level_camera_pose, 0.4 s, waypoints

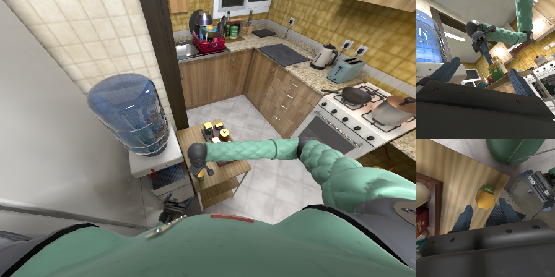R -46 730 300, 0 100 0, -54 0 -84, 60. L -149 816 189, 51 -73 45, 85 52 -12, 110. Base. Head -4 54. Camera 832, 0 81 58, 100 0 0
R488683325500600500446500416060 L463704297551427545585552488110 B500500500 E500500

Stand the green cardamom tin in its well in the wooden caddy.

R489693325 E500499
